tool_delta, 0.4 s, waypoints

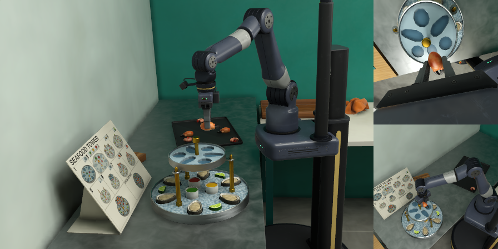R 45 467 1397, 0 100 1, 13 -1 99, 33. Base. Camera 761, -2 32 95, 100 7 0

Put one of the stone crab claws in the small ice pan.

R493485550500500500495 B501499501
